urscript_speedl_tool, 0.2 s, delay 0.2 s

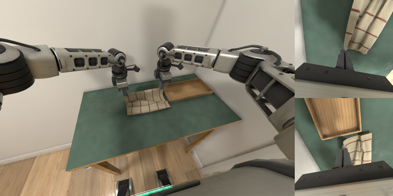R 82 392 443, 0 100 1, 27 1 -96, 2. L -127 397 392, 0 100 1, 26 1 -96, 2. Base. Head -12 48. Camera 473, 0 74 67, 100 0 0

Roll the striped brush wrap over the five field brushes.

speedl(in_tool([0.000, 0.082, -0.079, 0.00, 0.00, 0.00]), a=5) # right
rq_move(255) # right
speedl(in_tool([0.004, 0.092, -0.088, 0.00, 0.00, 0.00]), a=5) # left
rq_move(254) # left
set_base([0.000, 0.000, 0.00])
set_head([0.00, 0.00])
